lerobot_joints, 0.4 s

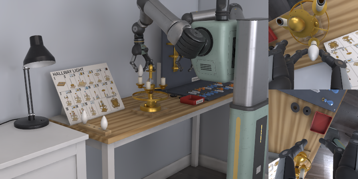R joints 127 55 -126 113 -79 17 -61, 480 -336 214, 0 -1 -100, -92 -39 0, 33, tips 0 -26 145, 23 103 129, 0 24 146, -23 100 132. L joints 124 -6 -131 73 -56 48 54, 581 -23 245, -6 0 -100, 44 90 -3, 26, tips 0 23 145, 23 -78 145, 0 -21 146, -23 -77 145. Torso joints 695. Base. Camera -858 1639 630, 65 -73 -23, -75 -67 0
{"right_j1.pos": 127.5, "right_j2.pos": 55.4, "right_j3.pos": -126.0, "right_j4.pos": 112.7, "right_j5.pos": -78.9, "right_j6.pos": 16.8, "right_j7.pos": -60.6, "right_grip.pos": 26, "right_thumb_x.pos": 0.0, "right_thumb_y.pos": -26.2, "right_thumb_z.pos": 144.6, "right_index_x.pos": 23.0, "right_index_y.pos": 102.8, "right_index_z.pos": 129.1, "right_middle_x.pos": 0.0, "right_middle_y.pos": 24.3, "right_middle_z.pos": 146.2, "right_ring_x.pos": -23.0, "right_ring_y.pos": 99.6, "right_ring_z.pos": 131.9, "left_j1.pos": 124.1, "left_j2.pos": -6.2, "left_j3.pos": -131.4, "left_j4.pos": 72.9, "left_j5.pos": -55.7, "left_j6.pos": 48.3, "left_j7.pos": 54.1, "left_grip.pos": 21, "left_thumb_x.pos": 0.0, "left_thumb_y.pos": 23.1, "left_thumb_z.pos": 144.6, "left_index_x.pos": 23.0, "left_index_y.pos": -77.5, "left_index_z.pos": 144.9, "left_middle_x.pos": 0.0, "left_middle_y.pos": -20.8, "left_middle_z.pos": 145.9, "left_ring_x.pos": -23.0, "left_ring_y.pos": -77.3, "left_ring_z.pos": 145.2, "t1.pos": 695.0, "forward.pos": 0.0, "left.pos": 0.0, "turn_left.pos": 0.0}

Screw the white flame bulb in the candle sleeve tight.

{"right_j1.pos": 127.5, "right_j2.pos": 55.4, "right_j3.pos": -126.0, "right_j4.pos": 112.6, "right_j5.pos": -78.9, "right_j6.pos": 16.8, "right_j7.pos": -60.6, "right_grip.pos": 26, "right_thumb_x.pos": 0.0, "right_thumb_y.pos": -26.0, "right_thumb_z.pos": 144.7, "right_index_x.pos": 23.0, "right_index_y.pos": 102.8, "right_index_z.pos": 129.3, "right_middle_x.pos": 0.0, "right_middle_y.pos": 24.6, "right_middle_z.pos": 146.3, "right_ring_x.pos": -23.0, "right_ring_y.pos": 102.4, "right_ring_z.pos": 129.1, "left_j1.pos": 124.3, "left_j2.pos": -6.2, "left_j3.pos": -131.4, "left_j4.pos": 73.0, "left_j5.pos": -55.6, "left_j6.pos": 48.5, "left_j7.pos": 53.9, "left_grip.pos": 24, "left_thumb_x.pos": 0.0, "left_thumb_y.pos": 26.0, "left_thumb_z.pos": 145.0, "left_index_x.pos": 23.0, "left_index_y.pos": -77.9, "left_index_z.pos": 144.8, "left_middle_x.pos": 0.0, "left_middle_y.pos": -23.2, "left_middle_z.pos": 146.3, "left_ring_x.pos": -23.0, "left_ring_y.pos": -77.8, "left_ring_z.pos": 145.0, "t1.pos": 695.0, "forward.pos": 0.0, "left.pos": 0.1, "turn_left.pos": 0.0}
